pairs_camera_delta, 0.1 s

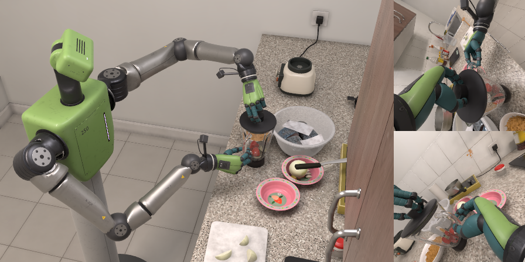R 176 75 1811, 54 -34 77, 83 36 -43, 12, tips 15 32 124, 24 59 126, 6 59 125, -10 41 57, -22 41 51. L 223 -55 1825, 38 75 54, 11 -61 78, 35, tips 13 -19 124, 23 -68 125, 6 -70 125, -10 -43 56, -22 -42 51. Camera 1388, -2 -76 -65

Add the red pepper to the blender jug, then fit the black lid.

R: position x=+0 y=-1 z=+0 rotation rx=+0.0 ry=-0.1 rz=-0.1 grip=-12 thumb thumb_x=+2 thumb_y=+22 thumb_z=-8 index index_x=-2 index_y=-13 index_z=-5 middle middle_x=-1 middle_y=-12 middle_z=-5 ring ring_x=-1 ring_y=+1 ring_z=-1 little little_x=+0 little_y=+0 little_z=-1 | L: position x=+1 y=+10 z=+11 rotation rx=+0.7 ry=-0.2 rz=+0.6 grip=-15 thumb thumb_x=+4 thumb_y=-29 thumb_z=-8 index index_x=-1 index_y=+12 index_z=-4 middle middle_x=+0 middle_y=+15 middle_z=-6 ring ring_x=+0 ring_y=+0 ring_z=+0 little little_x=+0 little_y=+0 little_z=+0
